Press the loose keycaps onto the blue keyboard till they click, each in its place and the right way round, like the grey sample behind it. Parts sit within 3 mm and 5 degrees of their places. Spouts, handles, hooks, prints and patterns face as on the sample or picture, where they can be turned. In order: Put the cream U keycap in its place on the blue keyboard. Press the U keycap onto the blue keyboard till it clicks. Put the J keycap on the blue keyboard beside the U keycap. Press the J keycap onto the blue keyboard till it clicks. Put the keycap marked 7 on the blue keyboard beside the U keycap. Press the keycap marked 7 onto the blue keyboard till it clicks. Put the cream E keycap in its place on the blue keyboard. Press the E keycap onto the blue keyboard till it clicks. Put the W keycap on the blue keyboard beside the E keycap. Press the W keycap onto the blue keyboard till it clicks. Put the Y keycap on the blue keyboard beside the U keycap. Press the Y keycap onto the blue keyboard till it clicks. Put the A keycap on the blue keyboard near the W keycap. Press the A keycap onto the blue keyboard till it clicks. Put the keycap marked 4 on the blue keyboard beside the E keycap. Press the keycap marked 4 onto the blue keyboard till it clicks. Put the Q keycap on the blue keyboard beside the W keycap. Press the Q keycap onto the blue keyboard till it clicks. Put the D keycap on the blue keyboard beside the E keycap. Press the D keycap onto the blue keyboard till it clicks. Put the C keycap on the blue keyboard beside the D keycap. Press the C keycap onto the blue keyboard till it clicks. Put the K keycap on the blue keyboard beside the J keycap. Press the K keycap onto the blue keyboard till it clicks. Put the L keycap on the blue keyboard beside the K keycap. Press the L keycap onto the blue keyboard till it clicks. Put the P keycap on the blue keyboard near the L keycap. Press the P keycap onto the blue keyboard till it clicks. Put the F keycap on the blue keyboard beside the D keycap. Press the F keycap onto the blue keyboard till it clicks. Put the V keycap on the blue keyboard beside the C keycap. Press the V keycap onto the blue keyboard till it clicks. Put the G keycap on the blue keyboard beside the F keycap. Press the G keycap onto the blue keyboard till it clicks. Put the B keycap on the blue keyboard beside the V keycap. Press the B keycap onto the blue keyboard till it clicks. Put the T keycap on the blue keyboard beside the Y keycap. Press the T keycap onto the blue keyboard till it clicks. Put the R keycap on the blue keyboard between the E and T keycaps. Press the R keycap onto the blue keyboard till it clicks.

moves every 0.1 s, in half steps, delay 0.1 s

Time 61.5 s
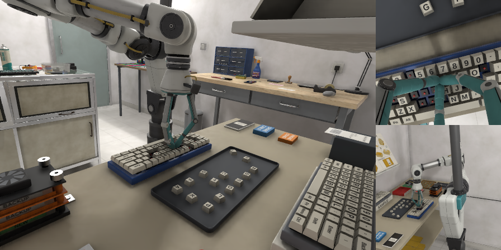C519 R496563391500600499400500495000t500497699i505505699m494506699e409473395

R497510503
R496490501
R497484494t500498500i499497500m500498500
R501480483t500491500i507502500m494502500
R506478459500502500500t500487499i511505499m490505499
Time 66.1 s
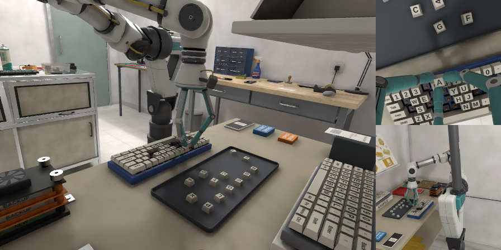C519 R505559394500600500400500497016t500486700i513507699m487508700e419464393

R509506605
R507506585
R506504560500498500500
R504504537
R502502520
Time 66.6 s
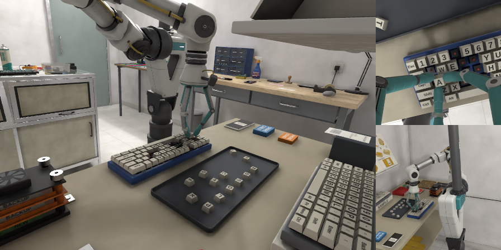C519 R507560410500600500400500496016t500486700i513507699m487508700e425459394

hold
hold
hold
R500502503500498500500i499499500
R499508501
R499508501
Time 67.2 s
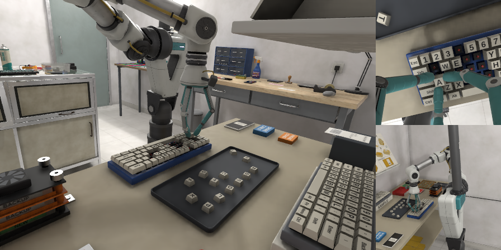C519 R507561411500600500400500495016t500486700i513507700m487507700e425459394

R499506501500498500500
Rt500501500i499500500m501500500
Rt500499500i501500500m499500500
Rt500498500i501501500m499501500
Rt500497500i502501500m498501500
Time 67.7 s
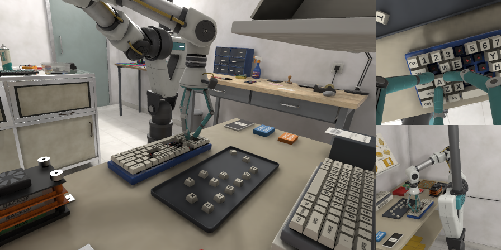C519 R507562411500600500400500494018t500485700i513508700m487508700e425460393

Rt500496500i503502500m497502500
Ri502501500m498501500
Rt500499500
R500496503
R500492503
R500488503
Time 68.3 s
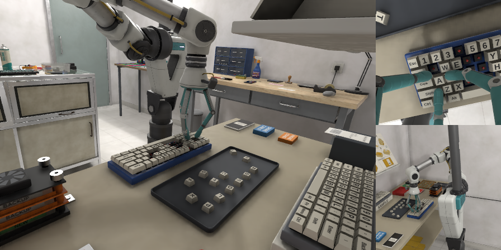C519 R507562411500600500400500494024t500482700i516509700m484509700e425460393

hold
hold
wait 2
Rt500505500i495497500m505497500
hold
Rt500505500i495497500m505497500
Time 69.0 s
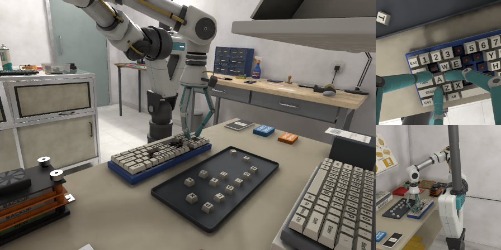C519 R507561411500600500400500494018t500485700i514508700m487508700e425459394

Rt500505500i495497500m505497500
Rt500505500i495497500m505497500
Rt500505500i495497500m505497500
Rt500505500i495497500m505497500
Rt500505500i496497500m504497500
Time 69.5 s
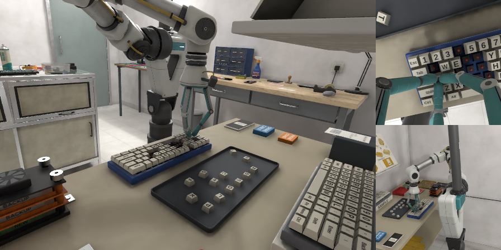C519 R507561411500600500400500494001t500492700i506503700m494504700e425459394

Rt500502499i497498499m503498499
R500500503t500503499i496498498m504498498
Ri495497498m504497498
Rt500504499
R498502504
R498506504
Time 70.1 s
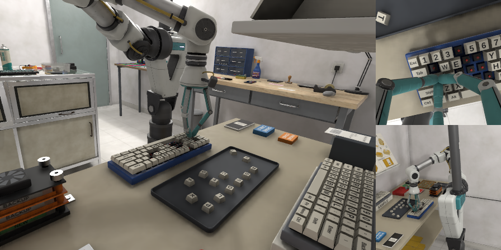C519 R507562411500600500400500494000t500494700i505503700m495503700e425459394

R500512503
R500518503
R500524503i496498499m504498499
R500534503e502522490
R500536503
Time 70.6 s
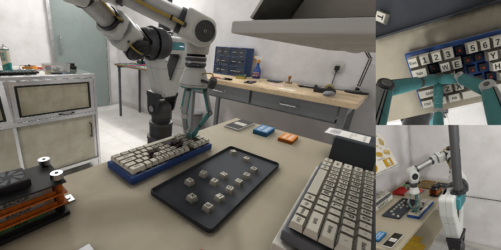C519 R507563411500600499400500494000t500495699i505504699m495504699e426460393

R499536501
hold
hold
R499512501
R497492500t500502500
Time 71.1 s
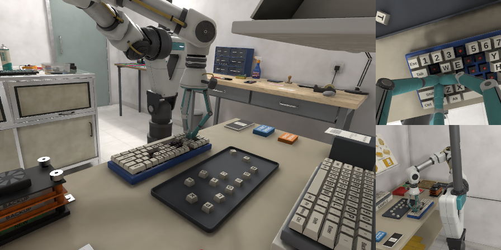C519 R507563411500600499400500494000t500495699i505504699m495504699e426460393

R500484497t500498500i500499500m500499500
R502482490t500492500i506503500m494503500
R507478475t500488499i511506499m490506499
R515478454500498500500t500489500i510506500m490506500
R523482428500496500500
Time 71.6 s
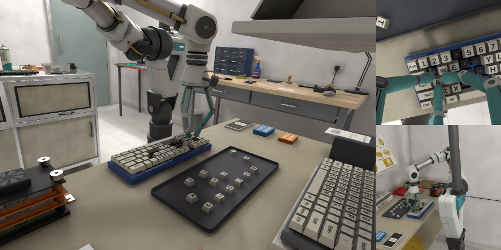C519 R508560407500600500400500494021t500483699i514508699m486508699e425460393

R529490407500494500500
R534496391
R535498384499494499500
R538504382e533516486
R537510383499494499500e542520484
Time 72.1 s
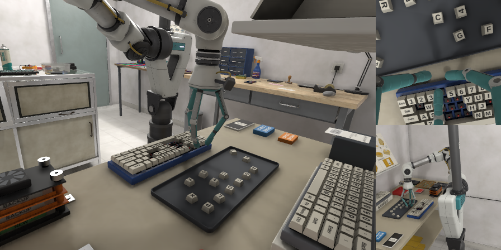C519 R515559384500600501401500490025t500481699i516509700m484509700e429461392

R534520388497494500500e545520484
R532526398e550522484
R525528421497496500500
R519526440499496499500
R510518467
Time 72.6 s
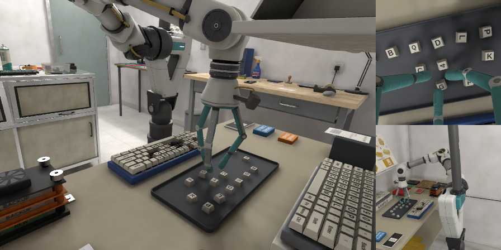C519 R520564364499600501401500486025t500481699i516509700m484509700e439465389

R505510485
hold
R501500501
hold
hold
hold
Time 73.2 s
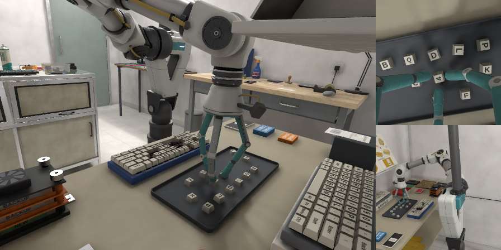C519 R521566361500600501401500486025t500481699i516509700m484509700e440466388

R498508504
R498516504
R498520504
R500516503t500503500i497499500m502499500
Rt500505500i496497500m504497500
Ri496497500
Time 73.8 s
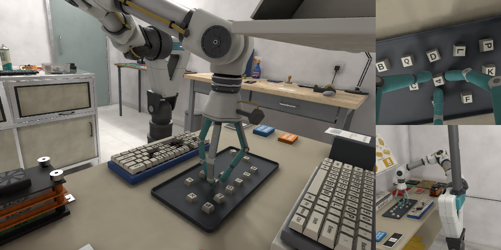C519 R521570362500600501401500486020t500484699i514508700m485508700e441467388

Rt500505500i496497500m504498500
Rt500500501i495498500m505498500
Rt500501499i498499499m502499499
Rt500501499
R500494503
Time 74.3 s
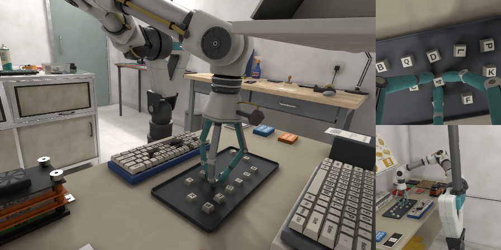C519 R521570362500600501401500486016t500485699i512507700m488507700e441467388

R500486503
R501470504
R500458506500502500500
R495448513500512500500
R492448521499526501500
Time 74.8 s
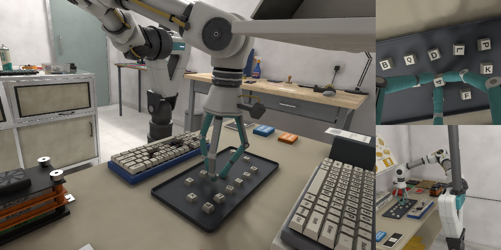C519 R521564362500600501401500487016t500485699i512507699m487507699e439465389

R486458535500546500500
R479470549500564500500e473486509
R473482562500580500500e463488509
R468490569500590500500m501499500e461488511
R466494576501594501500e463486512
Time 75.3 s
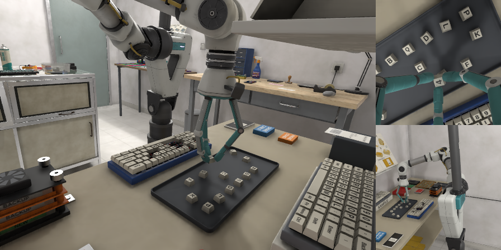C519 R517558371501600500405501532016t500485699i512507699m487507699e433460391

R466498579501596501500e463488512
R466500579500598500500i499499500
R466502579500598500500
R468504575500596500500
R471506569503592500500
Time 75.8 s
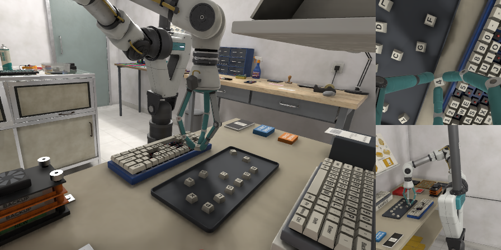C519 R510559387501600500449501586016t500485699i512507700m487507700e426456395

R476506557501582501500
R481506544501570501500e486496505
R489504529500550500500
R494502517500532500500
R497500508
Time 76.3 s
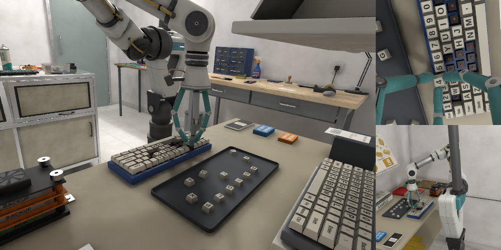C519 R507561396500600500494500600016t500485699i512507700m487507700e424454396

hold
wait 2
R498504504500502500500
R498508504500504500500
R498508504
R500504503t500501500
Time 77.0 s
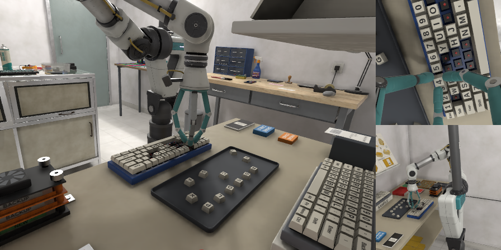C519 R506562396500600500497500600016t500485699i512507700m487507700e424454396

Ri499500500m501500500
Rt500499500i501500500m499500500
R500498503t500498500i501501500m499501500
Rt500497500i502501500m498501500
Rt500497500i503502500m497502500
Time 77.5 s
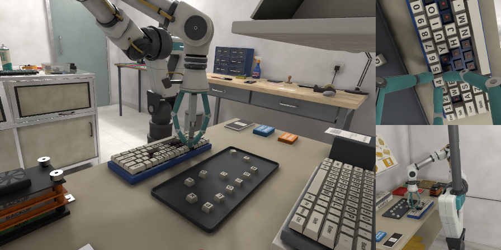C519 R506562396500600500497500600018t500484699i513507700m486508700e424454396

hold
Rm499501500
R500496503
R500492503
R500488503
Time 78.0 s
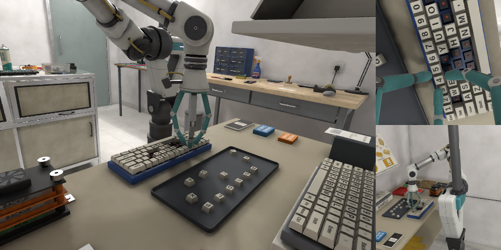C519 R506562396500600500497500600024t500481700i516509700m484509700e424454396

hold
hold
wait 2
Rt500505500i495497500m505497500
R501498504
Rt500505500i495497500m505497500
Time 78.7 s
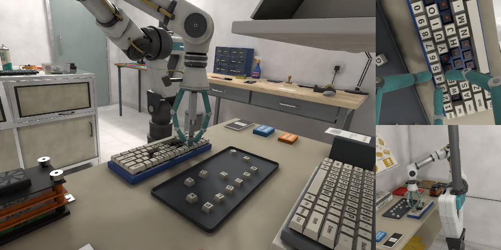C519 R506561396500600500497500600019t500484700i514508700m486508700e424454396

Rt500505500i495497500m505497500
Rt500505500i495497500m505497500
Rt500505500i495497500m505497500
Rt500505500i495497500m505497500
Rt500505500i495498500m505497500
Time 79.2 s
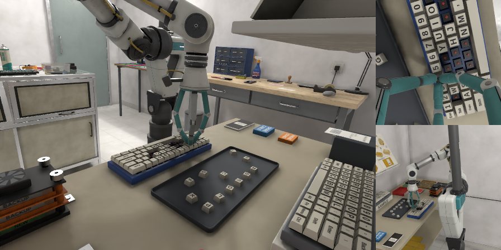C519 R507561397500600500497500600001t500493700i506503700m494503700e424454396

Rt500501500i497499499m502499499
R500498503t500503499i496498498m504498498
Ri495497498m505497498
R500500503
R500502503
R500506503
R500512503
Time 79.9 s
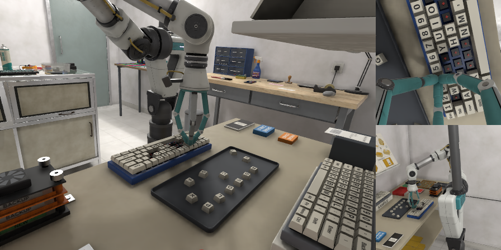C519 R507562397500600500497500600000t500494700i505503700m495503700e425454396

R500518503
R500524503
R499532501
R497534503
R497534503
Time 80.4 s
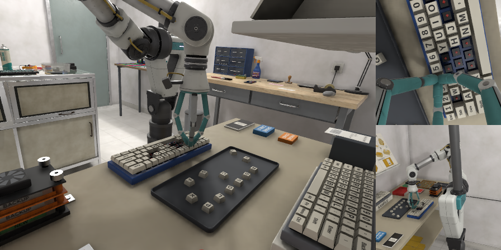C519 R507563397501600499497501600000t500493699i505501699m495502699e425454396

hold
hold
R499510501
R499490501i496499500m504499500
R500484497t500499500i500501500m500501500
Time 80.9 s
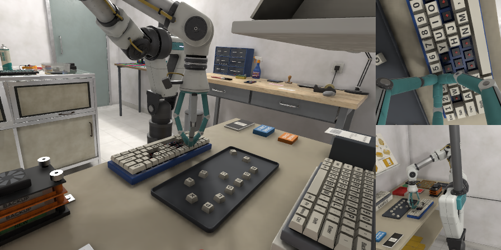C519 R507562397500600500497500600000t500493700i505502700m495502700e425454396

R506480492t500493500i506505500m493505500
R522478477499498499500t500489499i510507499m489507499
R540478458497498497500t500490500i510506500m490506500
R560484438496496496500
R572490421495496494500
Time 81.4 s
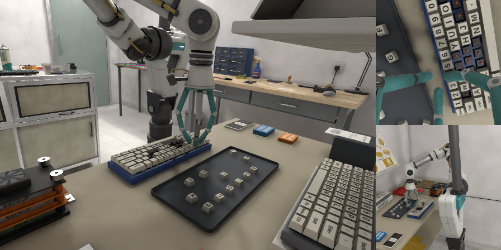C519 R514559388501600499496501600024t500481699i516509700m484509700e429452396

R581500413495496494500e565512482
R582510409495496494500e570522479
R581520411495496494500e572530478
R575526416495494494500
R564528431495496494500
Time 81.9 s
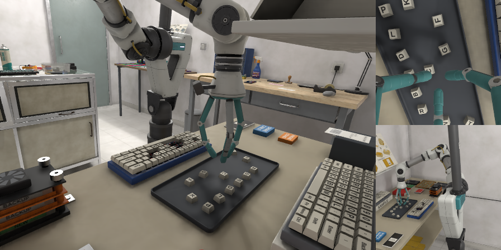C519 R529562370504600497493504600024t500481699i516509700m484509700e445455392

R548526449493496495500
R528520469
R513512485
hold
hold
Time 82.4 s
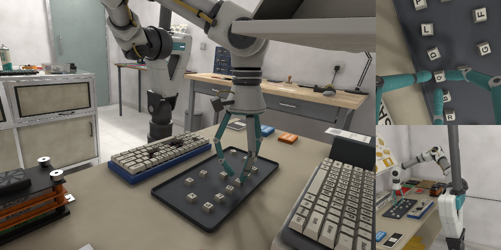C519 R536566362506600494491507599024t500481699i516509700m484509700e452458391

hold
hold
R500508503
R500518503
R498522504500498500500
R498516504
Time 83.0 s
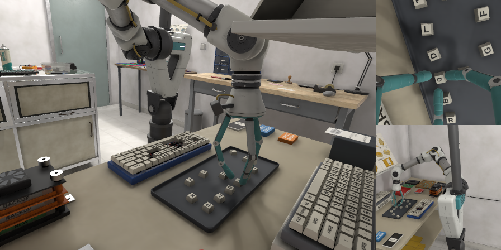C519 R536569362507600494491507599024t500481699i516509700m484509700e452459390

R498508504
hold
hold
Rt500503500i497499500m503499500
Rt500505500i496498500m504497500
Rt500505500i496498500m504497500
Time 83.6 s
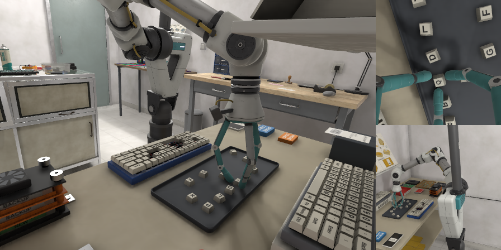C519 R535570363507600494490507599022t500483699i515509700m485509700e452460390

Rt500505500i496497500m504497500
Rt500501500i499499500m501499500
Rt500501499i498499499m502499499
R500496503
R500492503
R500484503
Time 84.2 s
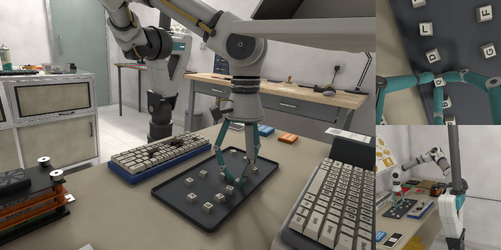C519 R535570363507600494490507599016t500485699i512507700m488507700e452460390

R498470504
R497458508
R491448519500502500500
R483446535
R469456558503502503500e459482508
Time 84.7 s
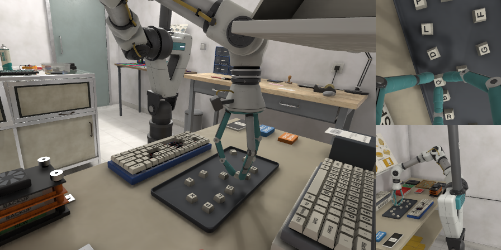C519 R535563364507600494491507599016t500485699i512507699m488507700e449456392

R458470579504502504500
R447484596504502504500
R441492608504504504500
R439498615505504506500
R438502616505504506500e454492509
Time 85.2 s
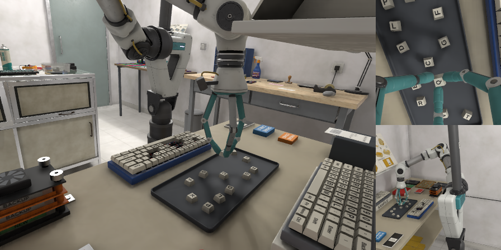C519 R524558384504600496493504600016t500485699i512507699m488507700e439451395

R441504613505504506500e459496508
R444506608505502506500
R450506591504502504500
R461508573504502504500
R475506547
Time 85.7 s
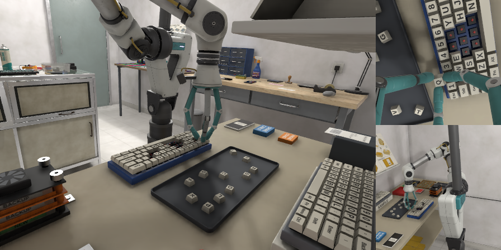C519 R514560404501600499495502600016t500485699i512507699m488507700e432449397

R486502529
hold
R498498507
hold
hold
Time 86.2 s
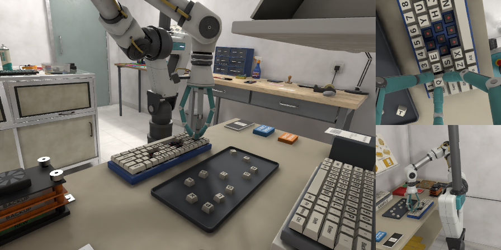C519 R511561408500600500495500600016t500485699i512507699m488507700e432448398

R500504503i499499499
R500508503
R500510503
Rt500501500i499499500m501499500
hold
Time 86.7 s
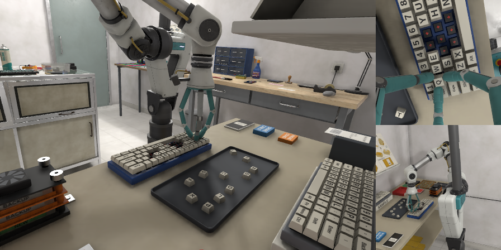C519 R511562408500600500495500600016t500485699i513507699m488507700e433449397

Rt500499500i501500500m499500500
Rt500498500i501501500m499501500
Rt500497500i502501500m498501500
Ri502501500m497502500
hold
